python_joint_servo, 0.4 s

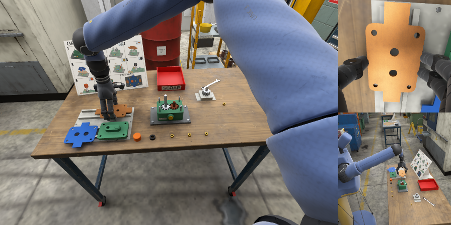R joints 112 3 -120 91 -61 21 7, 762 139 32, 0 1 -100, -99 15 0, 87, tips 0 -57 177, 15 53 178, -15 53 178. Torso joints 649. Base. Head -12 45. Camera 137 -19 587, 69 -15 -71, -21 -98 0
arm.servo_j([1.948, 0.054, -2.086, 1.592, -1.056, 0.359, 0.116])
arm.gripper.move(0.087)
arm.move_thumb(0.000, -0.057, 0.177)
arm.move_index(0.015, 0.053, 0.178)
arm.move_middle(-0.015, 0.053, 0.178)
torso.move(0.649)
base.move(0.000, 0.000, 0.000)
head.move(-0.213, 0.779)

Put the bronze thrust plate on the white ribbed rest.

arm.servo_j([1.948, 0.055, -2.087, 1.595, -1.055, 0.355, 0.117])
arm.gripper.move(0.107)
arm.move_thumb(0.000, -0.066, 0.177)
arm.move_index(0.015, 0.064, 0.178)
arm.move_middle(-0.015, 0.064, 0.178)
